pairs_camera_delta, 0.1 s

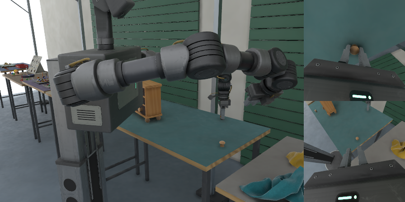R 378 6 964, -14 42 90, 98 -9 20, 20. L 452 99 1613, 3 96 27, 11 -27 96, 25. Base. Camera 574, -3 -96 -27

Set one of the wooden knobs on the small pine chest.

R: position x=+0 y=+0 z=+0 rotation rx=+0.2 ry=+0.1 rz=+0.1 | L: position x=-1 y=-16 z=-5 grip=-25 | base forward=+0 left=+0 turn_left=+0.0
